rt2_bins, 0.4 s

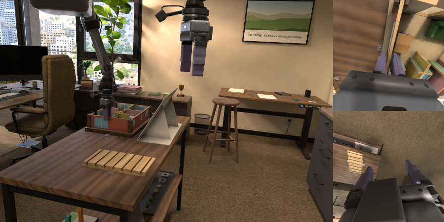R 367 -388 480, 0 0 -100, 0 -100 0, 94. L 148 461 97, 0 1 -100, 46 89 0, 19. Base. Camera 143 -1060 544, 23 94 -25, 97 -22 5

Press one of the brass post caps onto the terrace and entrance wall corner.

0 128 128 128 128 128 128 0 129 131 164 127 127 115 202 128 128 128
